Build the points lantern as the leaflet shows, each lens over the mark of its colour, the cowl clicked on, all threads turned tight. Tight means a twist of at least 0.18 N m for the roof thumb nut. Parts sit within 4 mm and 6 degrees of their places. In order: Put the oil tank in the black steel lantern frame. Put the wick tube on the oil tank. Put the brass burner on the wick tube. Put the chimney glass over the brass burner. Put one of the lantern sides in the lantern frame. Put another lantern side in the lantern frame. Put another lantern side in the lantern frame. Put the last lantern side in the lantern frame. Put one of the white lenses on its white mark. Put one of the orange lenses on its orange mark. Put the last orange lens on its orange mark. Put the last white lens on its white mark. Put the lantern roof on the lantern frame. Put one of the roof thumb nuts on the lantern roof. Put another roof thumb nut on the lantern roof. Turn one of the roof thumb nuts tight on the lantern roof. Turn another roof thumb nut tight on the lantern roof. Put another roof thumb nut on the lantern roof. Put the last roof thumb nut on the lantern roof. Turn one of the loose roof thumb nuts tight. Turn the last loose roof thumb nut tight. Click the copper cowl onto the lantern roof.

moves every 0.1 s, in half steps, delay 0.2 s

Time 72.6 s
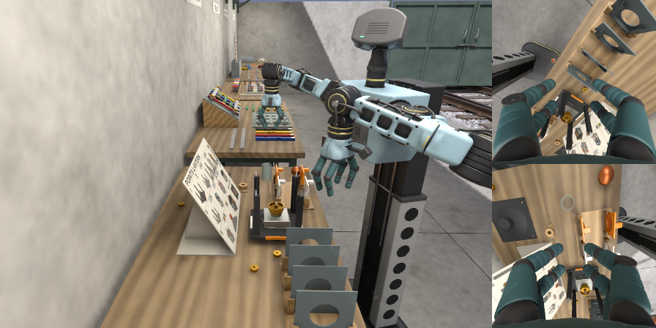C523 R524596582500600500599500484029t519477631i519522631m481522631r481478631e563559645 L557596439500600500418500442052t519534631i519466631m481466631r481534631e617563398

hold
hold
hold
R497512517500494500500t500491500i500509500m500510500r500490500
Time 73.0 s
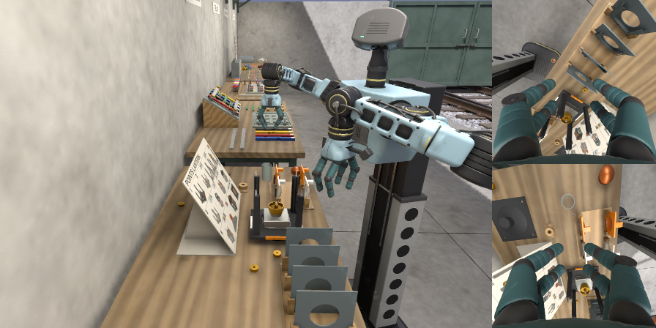C523 R524596581500600500599500484029t519477631i519522631m481522631r481478631e563559645 L557597438500600500418500442052t519534631i519466631m481466631r481534631e618563398

R491530534500486500500t500489500i500511500m500511500r500489500
R486562569500474500500t500491500m500510500
R487592602500462500500
R496620617500458500500
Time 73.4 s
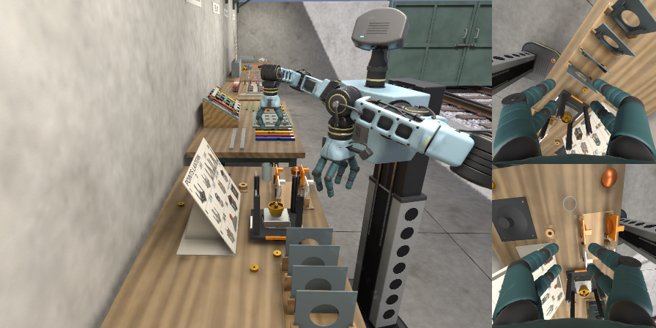C523 R523599584500600500599500489045t519469631i519530631m481529631r481470631e564561646 L557597438500600500418500442052t519534631i519466631m481466631r481534631e618563398

R508636612501460501500e609562518
R514644581501472501500e583542509
R512644547503482503500e551524504
R508638520e518506502
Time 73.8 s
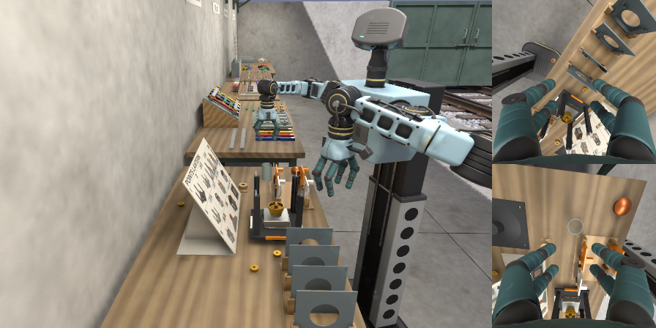C523 R522619602501600499599499511050t519467631i519533631m481533631r481468631e579571650 L557596439500600500418500442052t519534631i519466631m481466631r481534631e618563398

R504626507e494496500
R504598502e483486500
R504570502
R504538502
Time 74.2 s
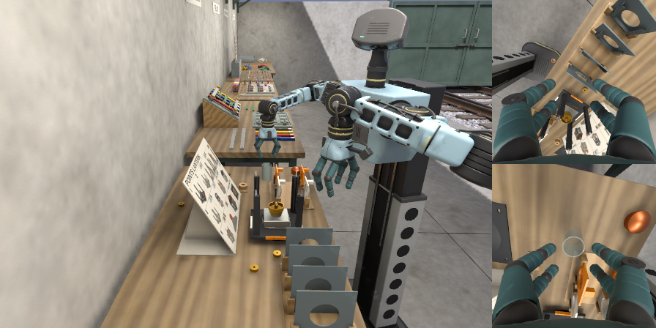C523 R523641606501600500599499516050t519467631i519533631m481533631r481467631e584573650 L557596439500600500418500442052t519534631i519466631m481466631r481534631e618563398

R503516500
hold
hold
hold
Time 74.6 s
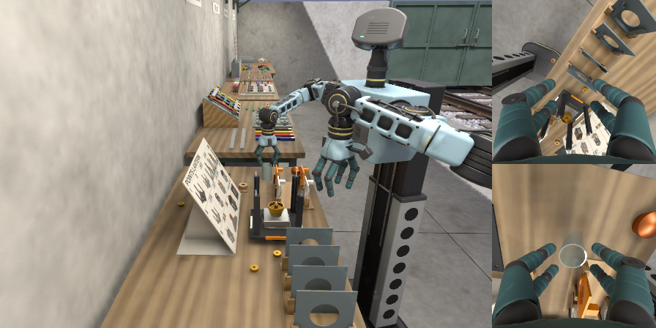C523 R523648606500600500599500516050t519467631i519533631m481533631r481467631e582572650 L557596439500600500418500442052t519534631i519466631m481466631r481534631e618563398

hold
hold
R501500499
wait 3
R500516497t500504500i500496500m500496500r500503500
R500532494i500494499m500494499r500506499
R499540493499498499500i500497500m500497500r500503500
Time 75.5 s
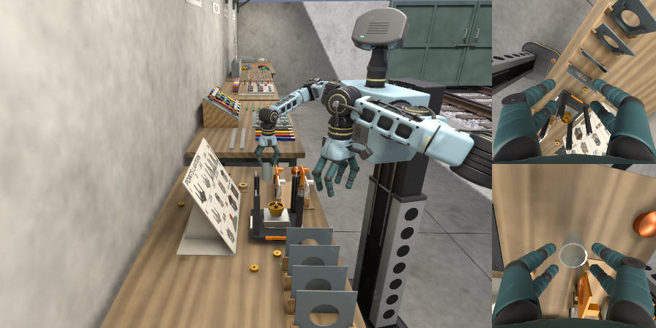C523 R523648606500600500599500516050t519467631i519533631m481533631r481467631e582572650 L557596439500600500418500442052t519534631i519466631m481466631r481534631e618563398

R500534497t500503499i500495499m500495499r500505499
R501520499t500501500i500500501m500501500r500500501
Rm500501500r500499500
R503502500i500501500
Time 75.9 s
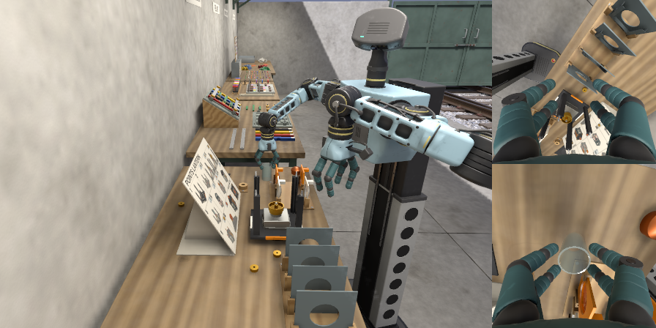C523 R523654605501600500599499517042t519471631i519529631m481529631r481472631e578571649 L557596439500600500418500442052t519534631i519466631m481466631r481534631e618563398

Ri500501500r500499500
hold
hold
Rt500511500i500489500m500489500r500511500
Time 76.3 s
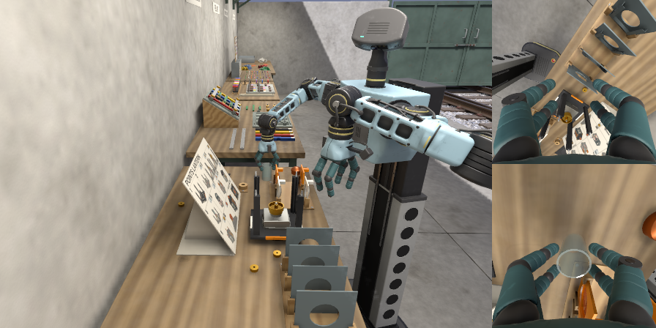C523 R523655605501600500599499517041t519471631i519529631m481529631r481471631e578571649 L557596439500600500418500442052t519534631i519466631m481466631r481534631e618563398

Rt500503499i500495499m500495499r500505499
Rt500503500i500496500m500497500r500504500
Rt500502500i500498500m500499500r500501500
Rt500506499i500493499m500493499r500507499
Rt500509498i500488497m500488497r500512497
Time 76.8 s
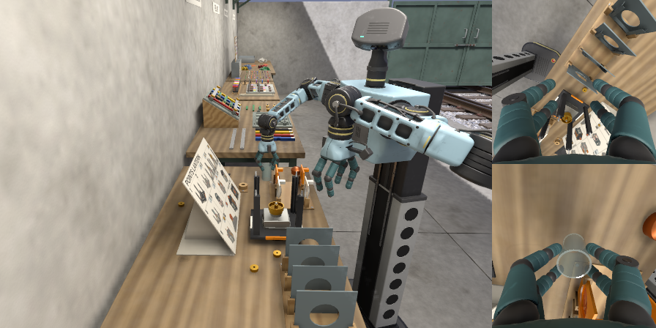C523 R523655605501600500599500517033t519475631i519525631m481525631r481476631e578571649 L557596439500600500418500442052t519534631i519466631m481466631r481534631e618563398

Rt500507498i500489497m500490497r500510497
hold
R501492499
R501482499
R501458499t500507498m500490497
R503430500i500489496r500509497
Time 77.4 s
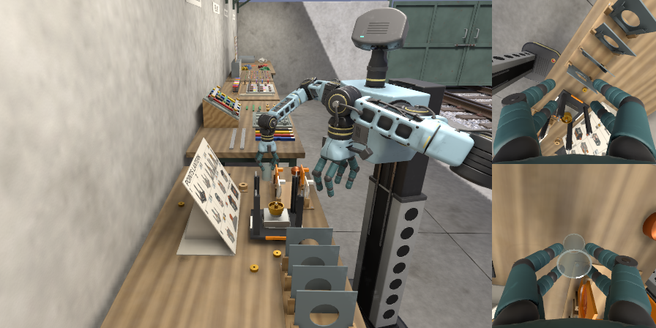C523 R523655605501600500599499517030t519478631i519523631m481523631r481478631e578571649 L557596439500600500418500442052t519534631i519466631m481466631r481534631e618563398

R503400494r500510497
R503378480500494500500t500508498i500487496m500488497r500511497
R502364453500486500500i500486496m500487496r500512496
R503358422500474500500
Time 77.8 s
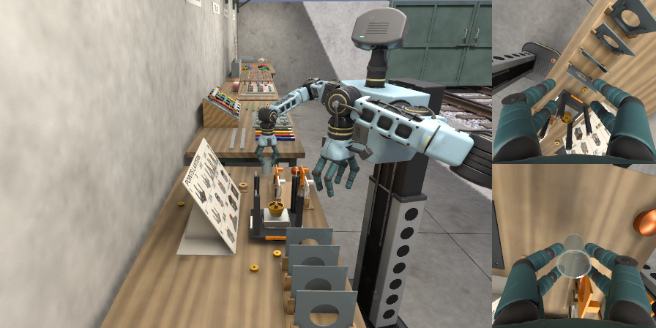C523 R523645605500600500599500517029t519478631i519523631m481523631r481478631e582571650 L557596439500600500418500442052t519534631i519466631m481466631r481534631e618563398

R502358390500466500500
R504360366500458500500
R507374349501452499500
R509394342501448499500
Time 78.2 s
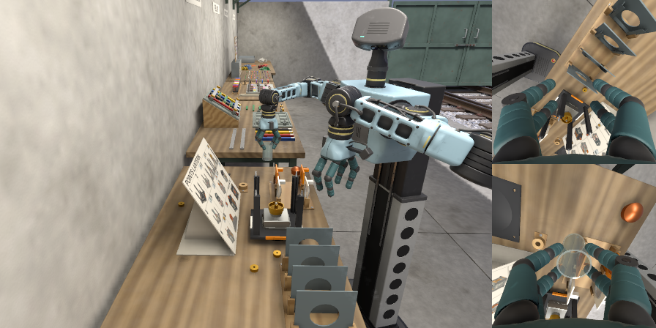C523 R523622594500600500596500528029t519478631i519523631m481523631r481478631e576569649 L557596439500600500418500442052t519534631i519466631m481466631r481534631e618563398

R510424338499448499500e359418408
R508454337499448499500e369424390
R509478339499450499500e384434379
R509492339499450499500e395448368
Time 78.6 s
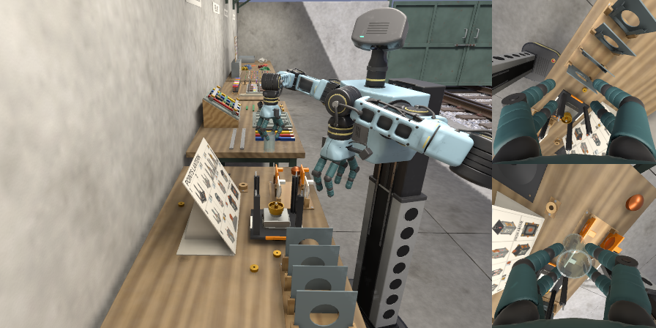C523 R523604569500600501585500553029t519478631i519523631m481523631r481478631e552557639 L557597439500600500418500442052t519534631i519466631m481466631r481534631e618563398

R509498339497450500500
R508500337497448500500
R508500337497448500500
R508500337497448500500
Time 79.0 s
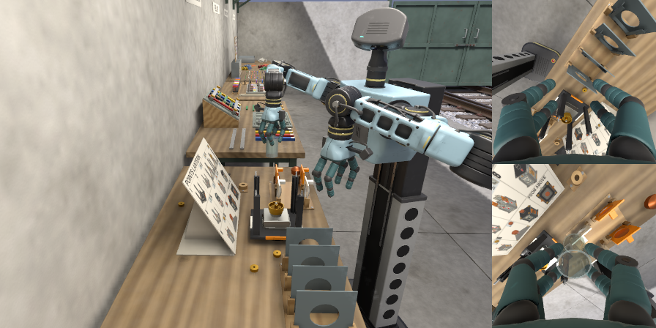C523 R524601543500600502566498575029t519478631i519523631m481523631r481478631e534547618 L557596438500600500418500442052t519534631i519466631m481466631r481534631e618563398

R509500345496452501500
R509500356496454501500e484498360
R508500381496462501500
R505502412496472501500
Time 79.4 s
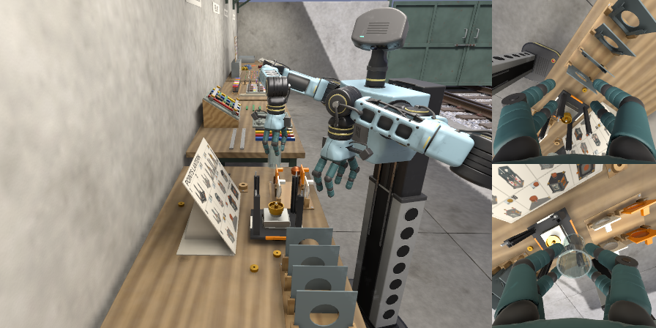C523 R524601517500600502542498591029t519478631i519523631m481523631r481478631e525545592 L557597438500600500418500442052t519534631i519466631m481466631r481534631e618563398

R504512446496482501500
R503528475
R503554492499496501500
R501582499
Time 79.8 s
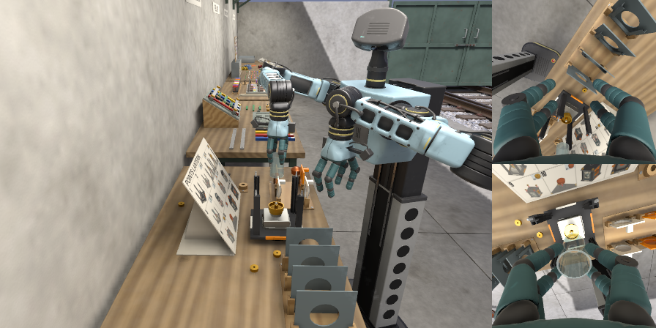C523 R525602500500600501524499597029t519478631i519523631m481523630r481478631e524545576 L557597438500600500418500442052t519534631i519466631m481466631r481534631e618563398

R501600501
R501604501
R503590503
R504568504
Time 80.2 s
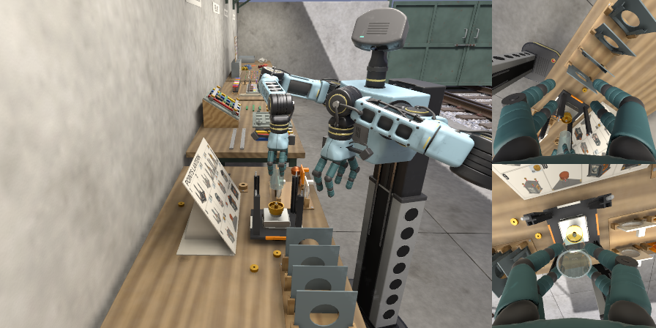C523 R525613498500600501523499597029t519478631i519523631m481523630r481478631e523550574 L557597438500600500418500442052t519534631i519466631m481466631r481534631e618563398

R504542504
hold
hold
hold
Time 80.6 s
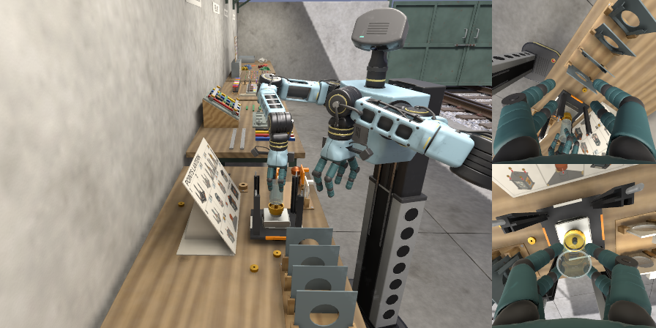C523 R525626498500600501523499597029t519478631i519523631m481523630r481478631e522556573 L557597438500600500418500442052t519534631i519466631m481466631r481534631e618563398

hold
hold
R500498503
R500498506
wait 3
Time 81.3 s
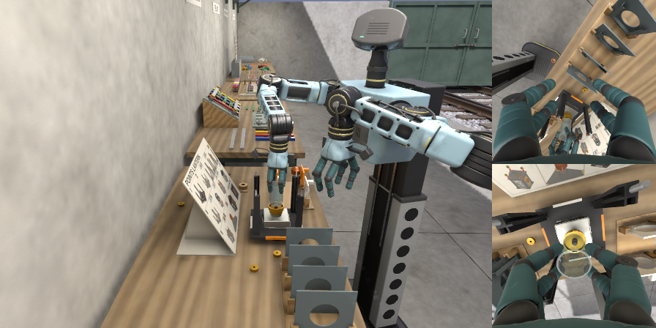C523 R525627498500600500523500597029t519478631i519523631m481523631r481478631e522557573 L557597438500600500418500442052t519534631i519466631m481466631r481534631e618563398

hold
R501502501
R501506501500500497500t499509497i501487496m501488496r501512496
R503510503i501487496m501488496r501512496
R503512503i501487496m501488496r501512496
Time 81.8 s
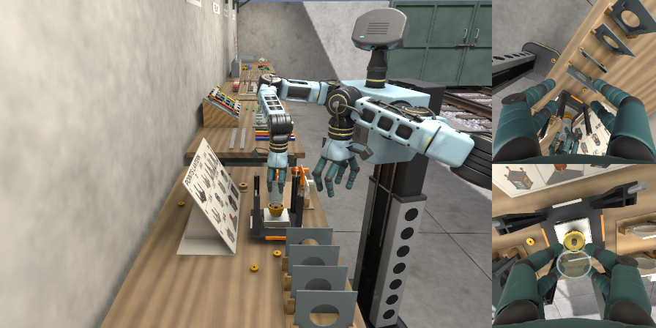C523 R525628499500600500523500597029t519478631i519523631m481523630r481478631e522557573 L557597438500600500418500442052t519534631i519466631m481466631r481534631e618563398

R503514503i501487496m501487497r501512497
R501514501i501487496m501487497r501512497
R501514501i501487496m501487497r501512497
R501514501i501487496m501487496r501512497
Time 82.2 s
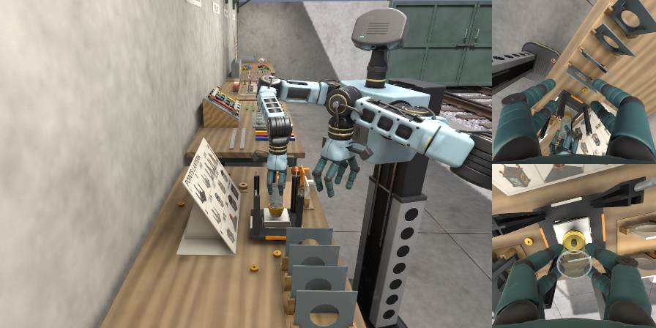C523 R525630499501600501523499597029t519478630i519523631m481523631r481478631e522558573 L557597438500600500418500442052t519534631i519466631m481466631r481534631e618563398

R503514503i501487496m501487496r501512496
R503512503i501487496m501487496r501512496
R501510504i501487496m501487496r501512496
Ri501487496m501487496r501512496
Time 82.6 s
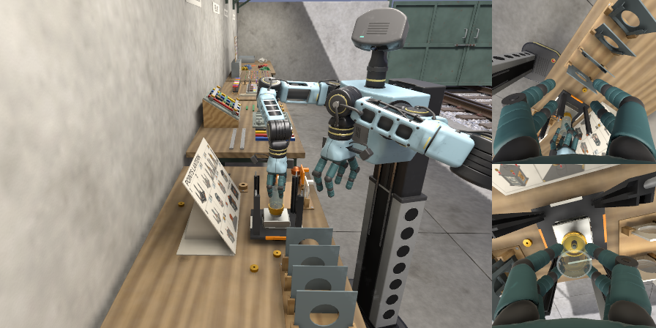C523 R525632498501600501523499597029t519478630i519523631m481523631r481478631e521559573 L557597438500600500418500442052t519534631i519466631m481466631r481534631e618563398

Ri501487496m501487496r501512496
R501502501i501487496m501487496r501512497
Ri501487496m501487496r501512497
Ri501487496m501487496r501512497
Rt500507498i501489497m501490497r501510497 Lt500495500i500505500m500504500r500495500
Rt500503499i500496499m500496499r500504499 L499498493500494500500t500488500i500512500m500512500r500488500
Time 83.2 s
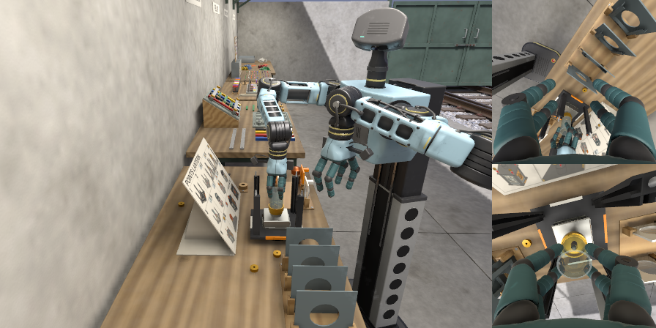C523 R525633498501600500523499597029t519478630i519523631m481523631r481478631e521560573 L557597438500600500418500442052t519534631i519466631m481466631r481534631e618563398

R501500504t500499500i500501500m500501500r500499500 L495498477500488500500t500488500i500512500
Rt500497500i500503500m500503500r500497500 L488498447500474500500i500511500m500511500r500489500
R503498503t500495500i500505500m500505500r500495500 L480500419500460500500t500496499i500506499m500505499r500495499
R501498501t500493500i500507500m500507500r500492500 L474508389500446500500t500497500i500504500m500503500r500498500
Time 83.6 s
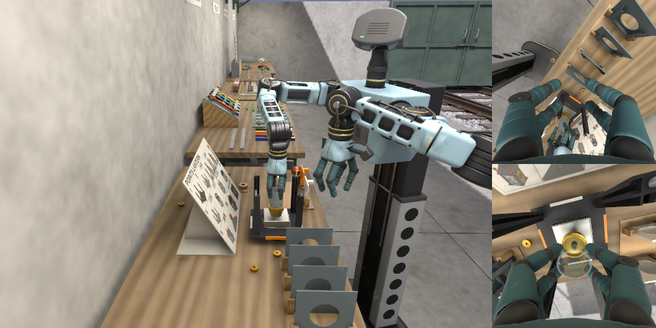C523 R525633499501600500523499597032t519477631i519524631m481524631r481477631e521560573 L556596436500600500421500439031t519523631i519476631m481476631r481524631e618563398

R501494501 L469518369497436500500t500496499i500505499m500504499r500496499
R501484501i500503500m500503500r500496500 L466542358497428500500t500498500i500501500m500502500r500498500
R501468501 L465566354497426500500t500497499i500505499m500505499r500495499
R500440503 L465592356497428500500t500500501i500499501m500500501r500500501
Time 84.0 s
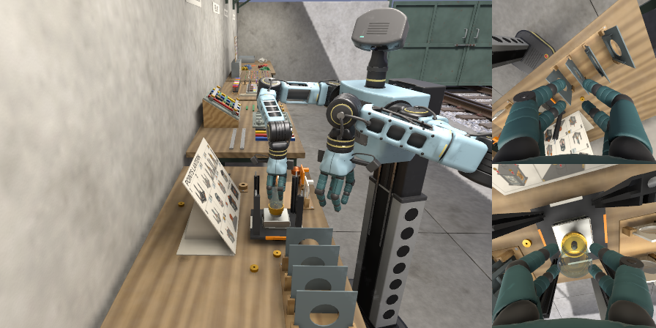C523 R525633498501600501523499597045t519470631i519531631m481531631r481470631e521560573 L551598418501600501443501418021t519519631i519482631m481481630r481519630e622563398

R501408504 L466610361496432501500
R500380508500502500500e508440514 L474614381496440501500
R502362517500508500500 L481606405496452501500i500499500
R502366542500520500500 L490582440496470501500
